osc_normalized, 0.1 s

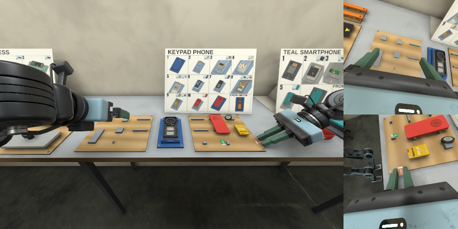R 538 -320 12, 1 73 -68, 100 -1 1, 14. L 550 200 109, 75 0 -67, 0 -100 1, 110. Base. Head 0 35. Camera 263 0 316, 82 0 -58, 0 -100 0

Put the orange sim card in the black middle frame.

[0.000, 0.000, 0.034, 0.000, 0.000, 0.000, 0.78, 0.000, 0.000, 0.000, 0.000, 0.000, 0.000, -1.00, 0.000, 0.000, 0.000, 0.000, 0.000]
